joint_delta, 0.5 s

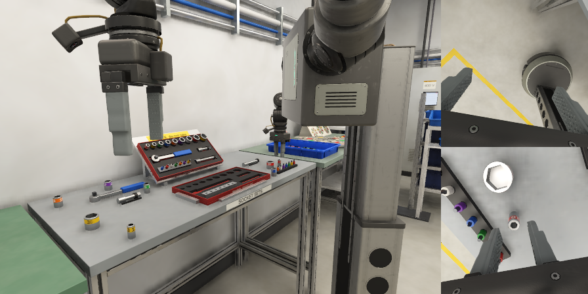R joints 89 124 -123 120 -59 -15 45, 82 -594 947, 0 1 -100, 59 -81 -1, 36. L joints 143 63 -137 117 -82 20 136, 410 469 1202, 0 0 -100, 0 -100 0, 110. Torso joints 880. Base. Camera 266 826 1255, 9 -98 -18, -100 -9 -2

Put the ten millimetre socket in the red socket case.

R511493470490518489494500 L499498500500501500501500
